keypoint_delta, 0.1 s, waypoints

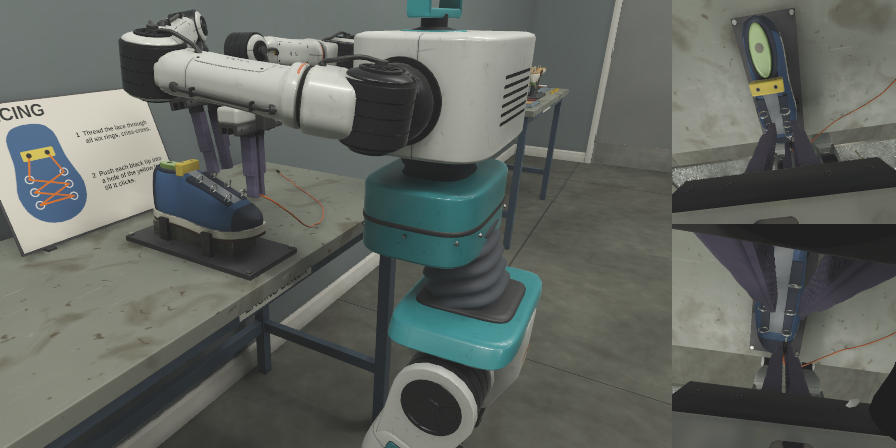R -153 310 955, 2 100 -1, 52 0 85, 6. L -229 270 993, 19 98 -11, 52 0 85, 28. Base. Camera 1301, 0 37 93, 100 -1 0

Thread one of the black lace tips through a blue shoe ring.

R489504506501500505495500495 L496496504496500500496500500 B500500500
